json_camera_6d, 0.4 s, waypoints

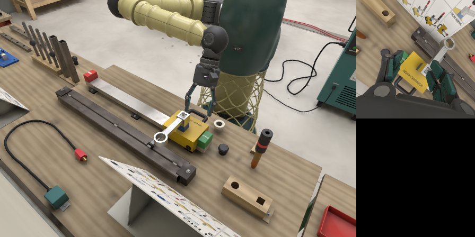R 73 -37 828, -19 92 35, -98 -22 5, 67. Base. Camera 1611, 1 -70 -71
{"arm": {"position": [0.073, -0.037, 0.828], "rotation": [-0.119, 0.332, -0.936, -0.975, -0.215, 0.047], "gripper": 0.067}, "base": [0.000, 0.000, 0.000]}

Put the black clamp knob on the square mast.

{"arm": {"position": [0.118, -0.009, 0.831], "rotation": [0.297, 0.471, -0.831, -0.953, 0.087, -0.291], "gripper": 0.067}, "base": [0.000, 0.000, -0.001]}
